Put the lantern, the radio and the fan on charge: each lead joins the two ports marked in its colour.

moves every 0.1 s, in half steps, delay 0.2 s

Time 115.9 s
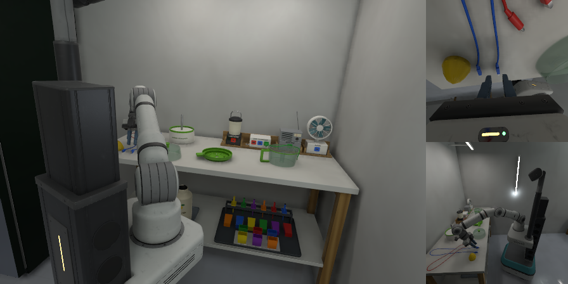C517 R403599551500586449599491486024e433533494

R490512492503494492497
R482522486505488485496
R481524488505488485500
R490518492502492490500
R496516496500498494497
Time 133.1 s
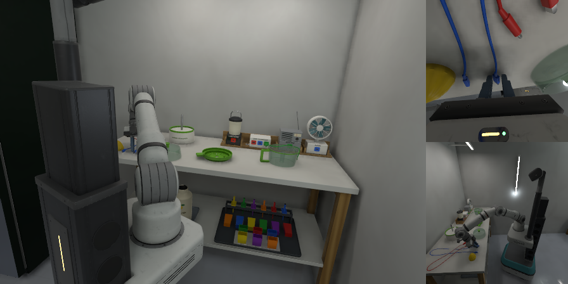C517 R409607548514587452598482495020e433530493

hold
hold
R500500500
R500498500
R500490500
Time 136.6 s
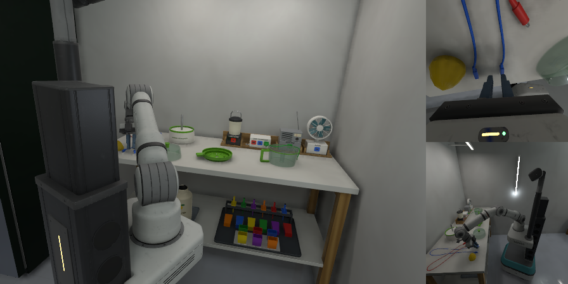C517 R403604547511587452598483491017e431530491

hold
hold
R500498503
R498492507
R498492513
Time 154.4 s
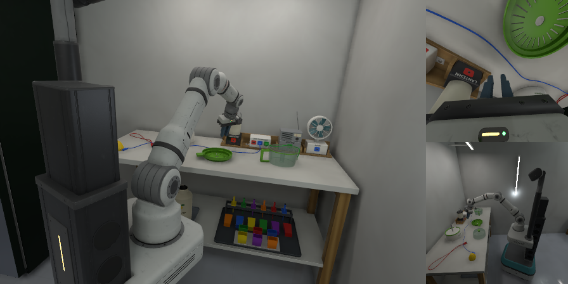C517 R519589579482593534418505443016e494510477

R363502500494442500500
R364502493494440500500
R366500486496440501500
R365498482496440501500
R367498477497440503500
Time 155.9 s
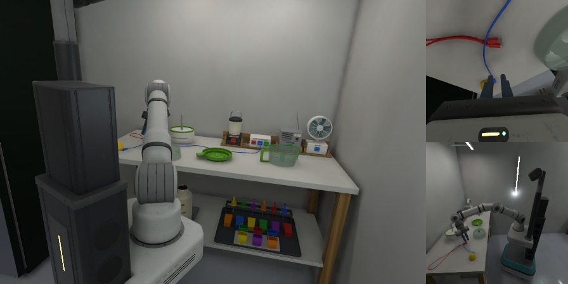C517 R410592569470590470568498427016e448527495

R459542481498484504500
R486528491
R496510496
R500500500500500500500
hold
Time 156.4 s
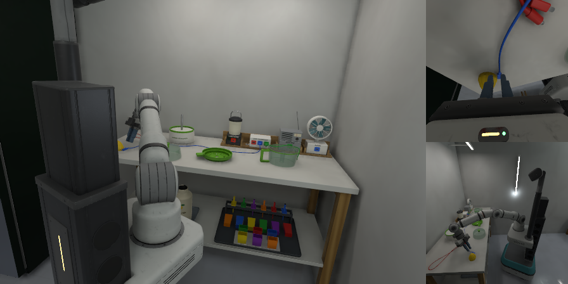C517 R395600564474588461583500443016e437538498

hold
hold
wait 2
R500510492500504500500
R501522483500508500500
R500524482500508500500
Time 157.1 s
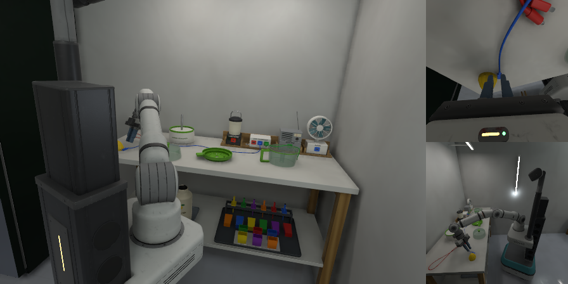C517 R395600564474588461583500444016e437538498

R499524487500506500500
R499524490
R497520494
R497512497
hold
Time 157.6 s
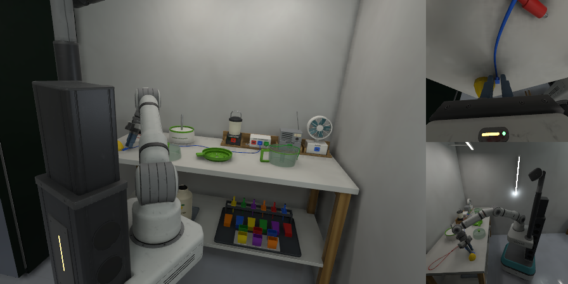C517 R395606560471588463579500439016e438533496

hold
R501498501501500501497
hold
hold
hold
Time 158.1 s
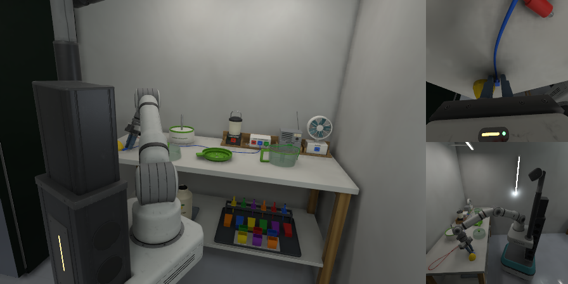C517 R395608560471588463579500439016e437533496

R499500499500500500497
hold
hold
hold
R510498491500500500494
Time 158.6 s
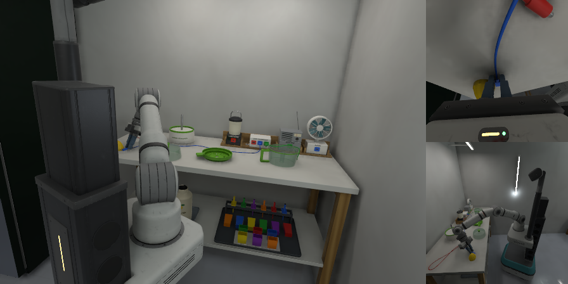C517 R395608560471588463579501439012e438533496

R519496483500500500494
R524498479500500500494
R521500481500500500510
R513500488499500499507
hold
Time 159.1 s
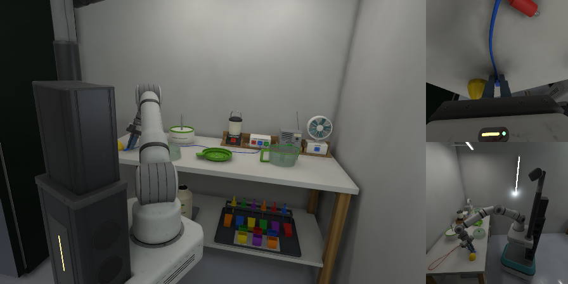C517 R398608557471588463579501439011e439528494

hold
hold
hold
R499498499
R500496500
R500496500
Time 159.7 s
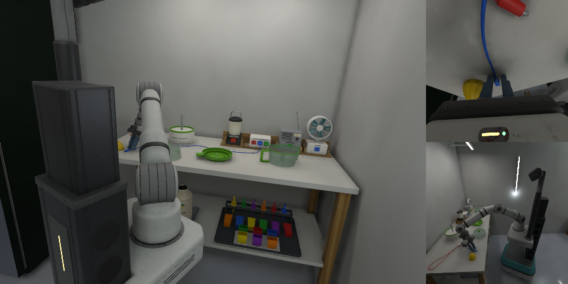C517 R400608556471588463579500439018e440526493

hold
hold
R493498490499498501500
R485498481497496503500
R481498476497496503500
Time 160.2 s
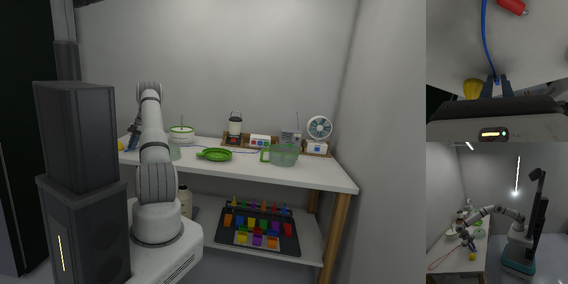C517 R400607555471588463579500439018e440526493

R481498479497496503500
R488498487
hold
hold
R500498500500500500497
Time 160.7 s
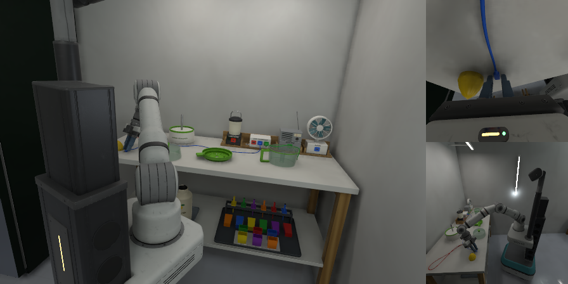C517 R396607551471587460581500442018e438525491

R500500500500500500496
hold
R500500500500500500497
hold
hold
hold
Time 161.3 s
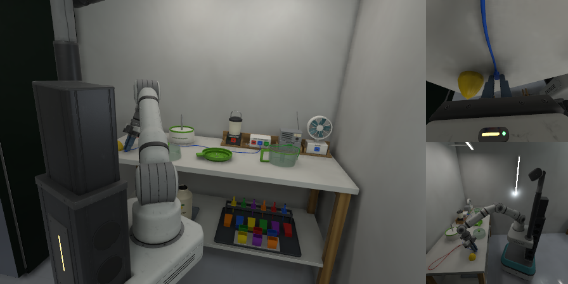C517 R396607551471587460581500442012e438525491

hold
R500502500
R500506500
R500508500
R500508500
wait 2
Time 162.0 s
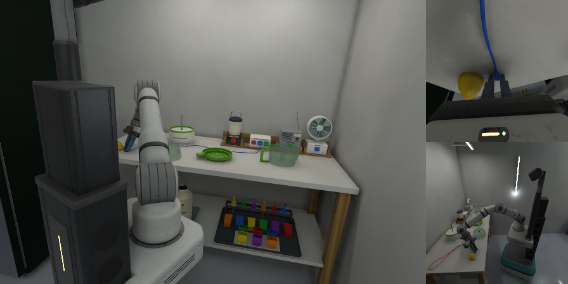C517 R396608551471587460581500442013e438525491

hold
R500500500500500500505
R500498500
hold
hold
R505496506
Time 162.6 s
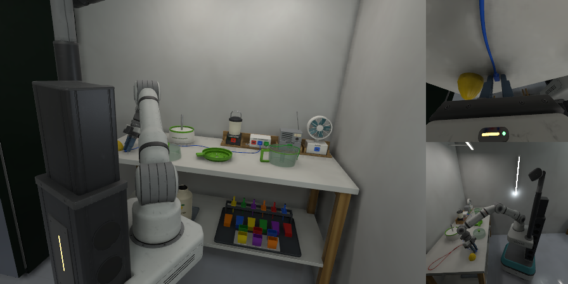C517 R396608551471587460581500442018e438525491

R509494513
hold
hold
hold
R500500500
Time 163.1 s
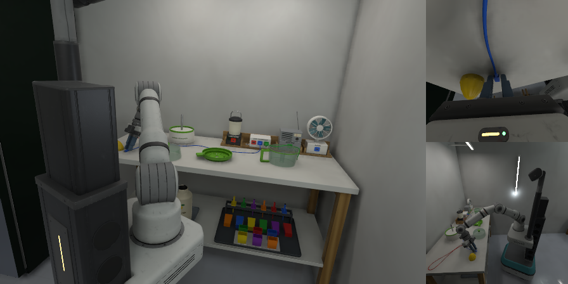C517 R397607553471587460581500442018e439526492

R500500500500500500497
hold
hold
R500498500500500500497
hold
hold
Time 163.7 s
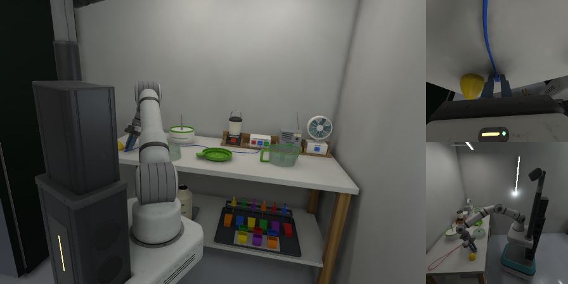C517 R397607553471587460581500442012e439526492

hold
hold
R500502500
R500506500
R500506500
R500506500
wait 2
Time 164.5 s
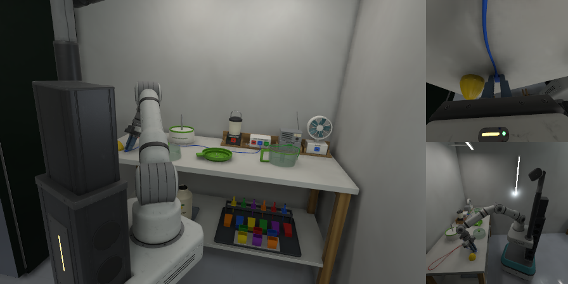C517 R397608553471587460581500442013e439526492

hold
R499500499500500500494
R499498499500500500494
R500488500500500500494
R501472501
R503446500501502499500
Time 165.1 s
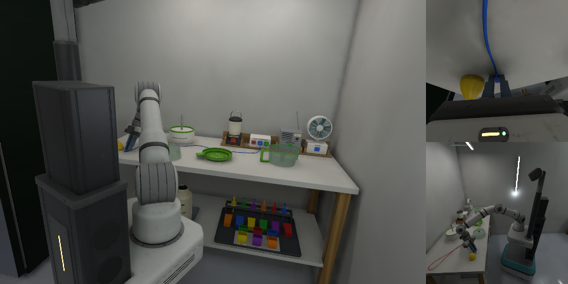C517 R397607553471587460581500442012e439526492

R504420502502508496500
R508394503503520494500
R512380508503532492500
R515374508505538490500
R515374511506538492500
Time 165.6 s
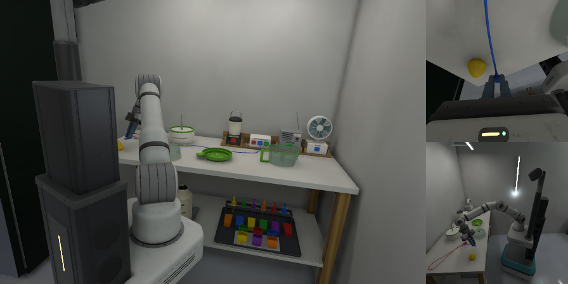C517 R398588554469588464574499433011e441519488

R517374509505538493500
R518376505503538494500
R517380504504536496500
R515386502504534496500
R511410501503528497500
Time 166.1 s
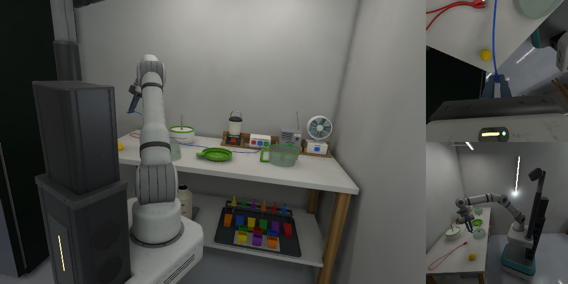C517 R403554556466592480546498411011e446507478

R508438500501520499500
R504470502500510500500
R500490500
hold
hold
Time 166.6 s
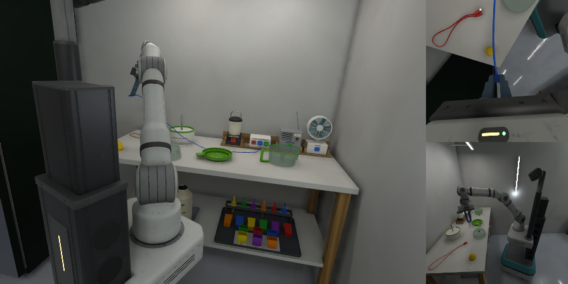C517 R405536556464593489528499404011e448504475

hold
hold
B501500497
B503500490
R501500501 B506500479
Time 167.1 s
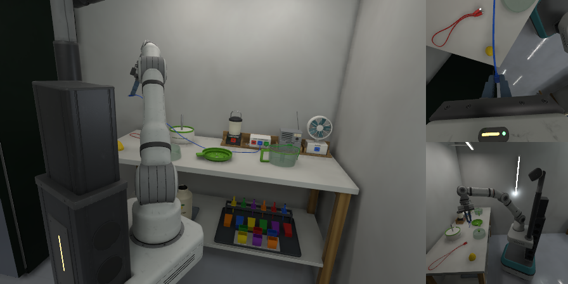C517 R405536556464593489528499404011e447504475

R504500502 B509500466
B511499453
R503500500 B514499441
R503500500500502500500 B516498430
R504500502 B518497421
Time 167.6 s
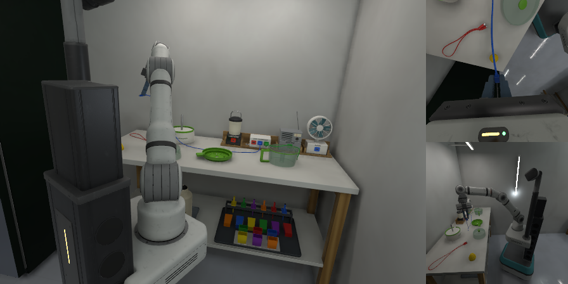C517 R419536563464593491522499402011e454504479

B520496413
B522495406
B523494400
R503500500 B523493396
B525490396
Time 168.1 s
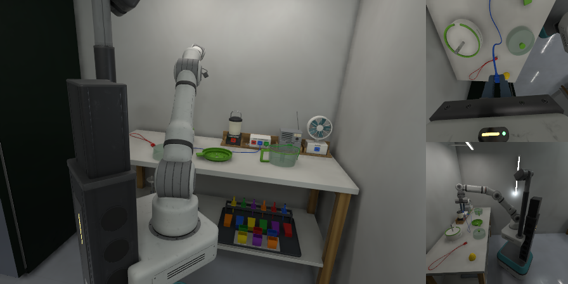C517 R465536576463593500498499400011e478504486

B525489398
B524487401
B523484408
B522482411
R497500500 B521479417
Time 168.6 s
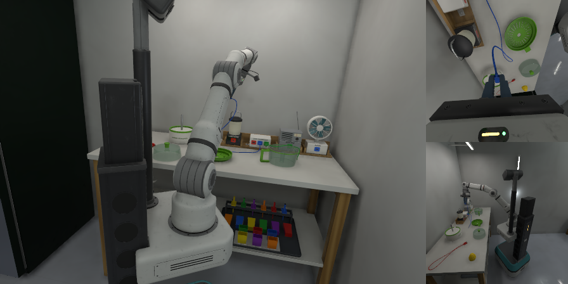C517 R532536577465593512465499406011e514504487

B520476425
B517475430
B515472439
R499498499 B512470448
R496500501 B510468456
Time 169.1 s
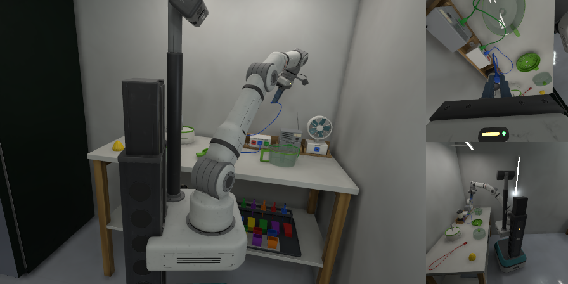C517 R587536561469593522440499420011e545504479

B507467467
R499500501 B504466478
B500465489
B498463497
R496498501
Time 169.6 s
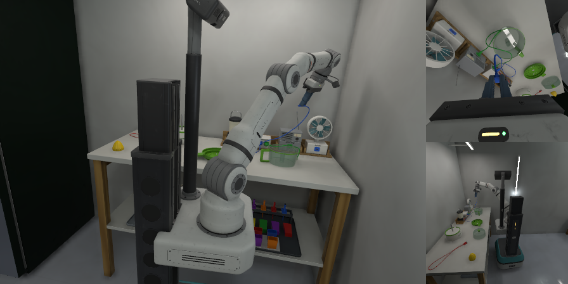C517 R613536547473593526429499429011e562503470

hold
R500500500500498500500
hold
hold
hold
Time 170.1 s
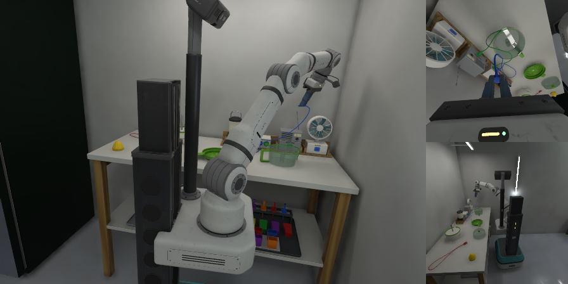C517 R613536547473593526430499429011e562503470

B500500500
R507508502500506500500
R529530509503522500500
R550552514506538500500
R574568517507552499500
R584574519508562500500
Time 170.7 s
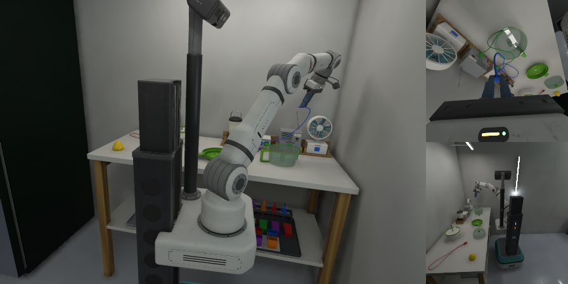C517 R615539548474593528425500433011e563504470

R585572520510566502500
R585572517511564503500
R584584516513562502500
R577594517511556501500
R560594522508544500500
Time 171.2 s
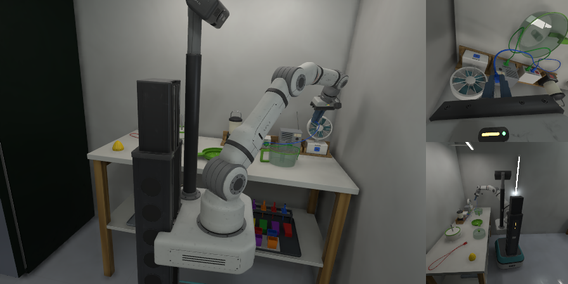C517 R636558553493589544402501482011e568506469

R544586528506530500500
R527568533503518500500
R511544530
R502520517501502499500
hold
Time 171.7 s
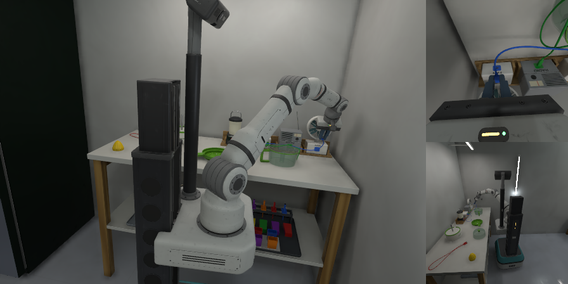C517 R651581559509586550402500518012e574514473

R500498500
hold
hold
hold
hold
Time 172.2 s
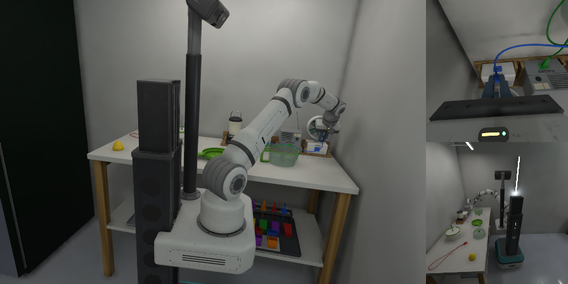C517 R652584561510586550402500519012e575516475

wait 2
R497534500
R497566500
R498568507
R501548513
R502526517
R503516516
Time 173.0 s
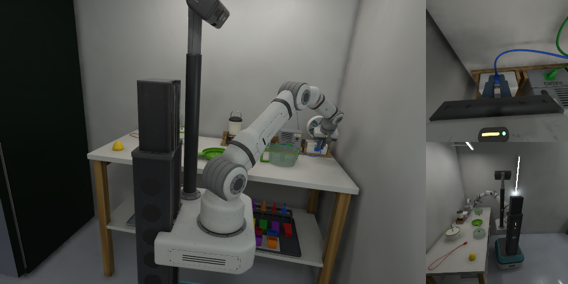C517 R651595562510586550402500519012e576518476

R502506514
R501504513
R502502514
R501500513
R501500510
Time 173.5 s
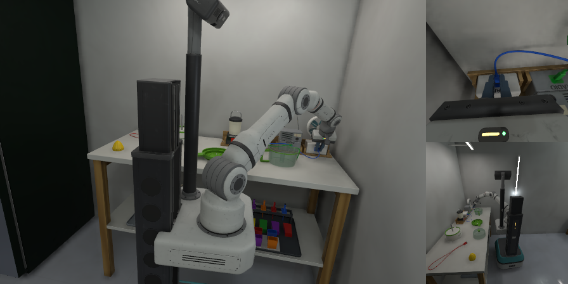C517 R652598566510586550402500519012e578522479

hold
R501502507503500500500
hold
R500500506
R500500506
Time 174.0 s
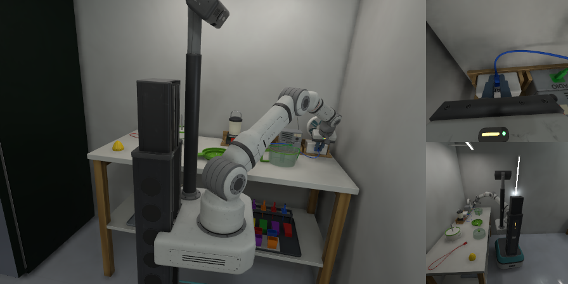C517 R652598566509586550402500519011e578524480

R501500510
R501500516504500499500
R500502518
R502502520
hold
hold
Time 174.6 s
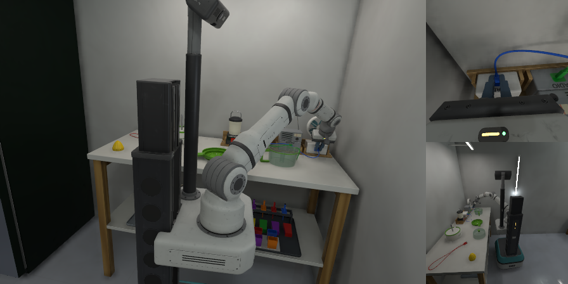C517 R652599567510586551402500519011e578524480

R501500510501500499500
R499500501
R499500499501500499500
R497500497
hold
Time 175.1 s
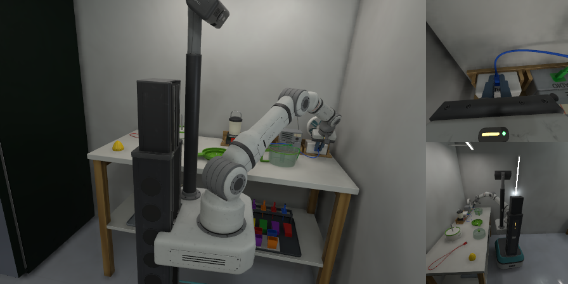C517 R652598567510586550402500519011e578524480

hold
hold
R499500499499500501516
hold
R497500500
hold
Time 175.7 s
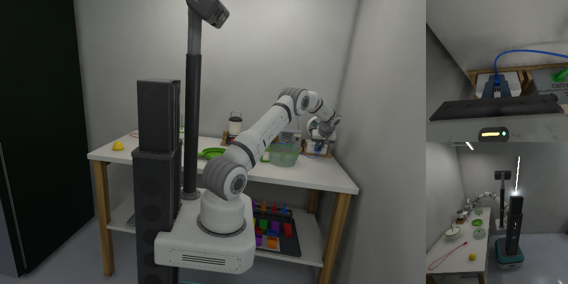C517 R652598567510586550402500519011e578524480

hold
hold
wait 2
R495470488
R484440474498504504500
R454432455495516512500
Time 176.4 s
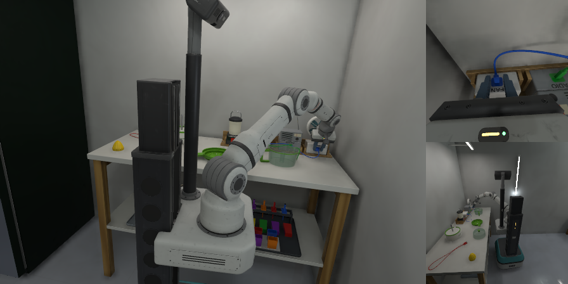C517 R652599567510586550402500519027e578524480

R425448444493528522500
R406456437490534525500
R400458434487538528500
R400462434486538526500
R408468437486536523500
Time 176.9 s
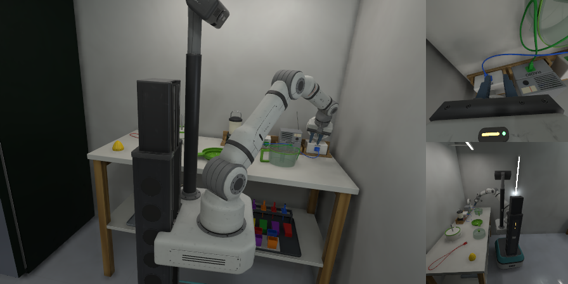C517 R637584555506589545408488537027e566506471

R425474449489528518500
R447482465491520514500
R473492482494512508500
R492498494
hold
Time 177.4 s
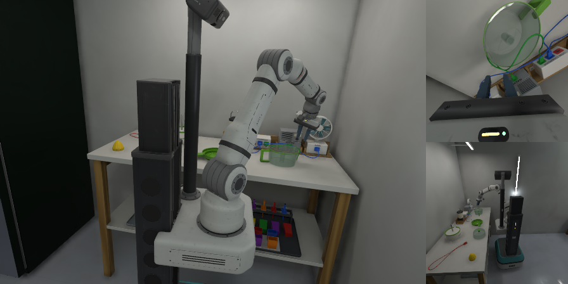C517 R616576541501594535425478563027e551492460

hold
R494500505500498500500
B494500497
B483500497
B472500497
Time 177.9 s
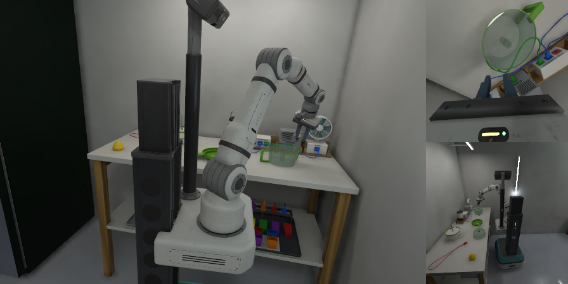C517 R614576540500594534427477564027e550492460

B463500497
B455500497
B449500497
B446501497
B447501497
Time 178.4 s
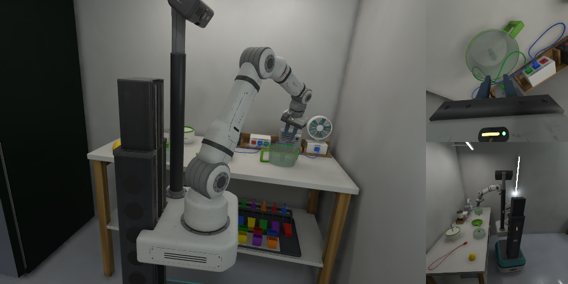C517 R598576542500594534427477564027e534492462

B451501498
B457501498
B465501498
B475501499
B487501500
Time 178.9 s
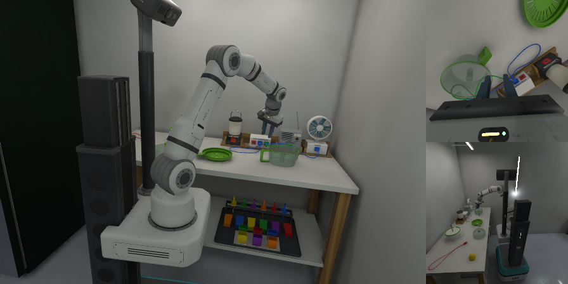C517 R571576545500594534427477564027e508492464

B495501504
B495501513
B491501528
R496498501 B487500546
R497500503 B483500562
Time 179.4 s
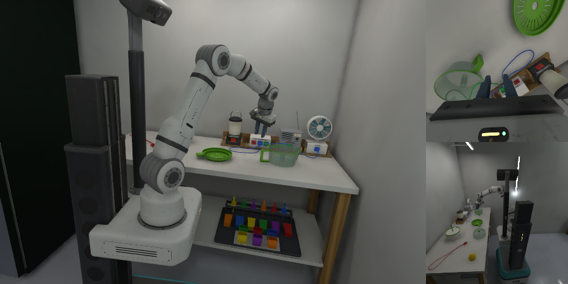C517 R564577545500594534427477564027e500492465

B479500577
R496498501 B477500590
R497498503500498500500 B475500602
B473500611
B473500617
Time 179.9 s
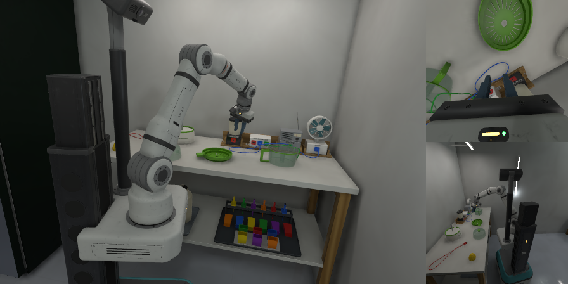C517 R536576560495594533418477553027e484492471

R500500500 B473500623
B474499624
B476500620
B478500611
B480499600
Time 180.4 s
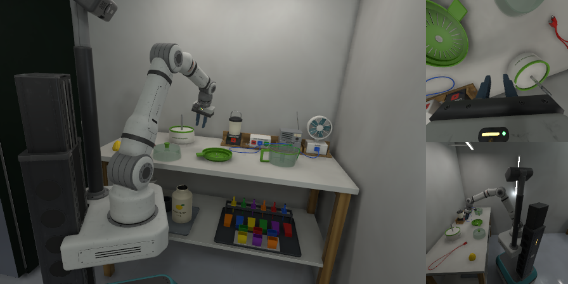C517 R483576577486594531407477529027e457492478

B485501587
R503506503 B488500571
B490499551
R504498499 B494499533
R506502503
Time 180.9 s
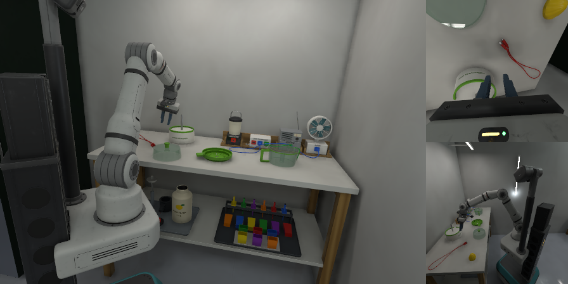C517 R437577584480594526403477506027e435492481

R504498499500502500500
R501498499
hold
hold
hold
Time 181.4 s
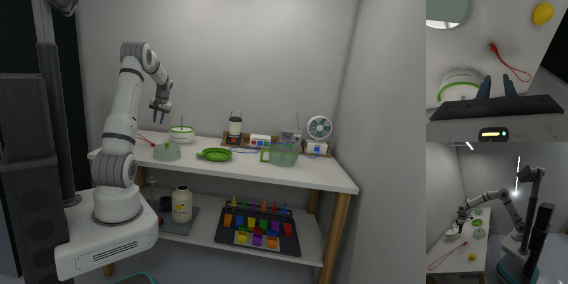C517 R429576584479594526403477502027e432492481

hold
R495506488491516502490 B500500500
R490512477480534505500
R486516470471548504500
R485518468467558503500
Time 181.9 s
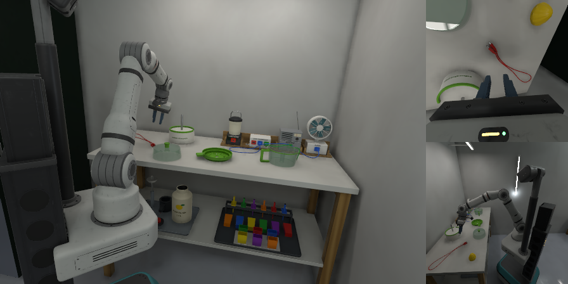C517 R428577583479595524403477507027e431492481

R486518472467562500500
R487518477469564496500
R490518480471564491500
R491516484472564490500
R493514490475564487500
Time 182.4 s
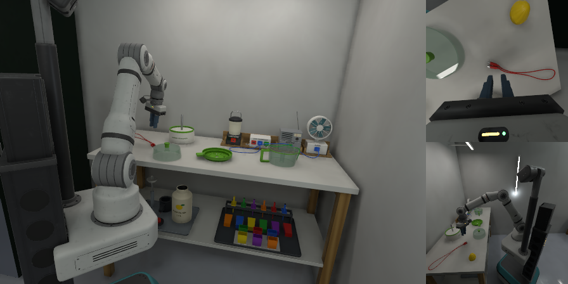C517 R425581575486599506422485560017e428494484

R495516491477564483500
R495516494480564481500
R494514497483566478500
R496512501484564474500
R497512503487564471500
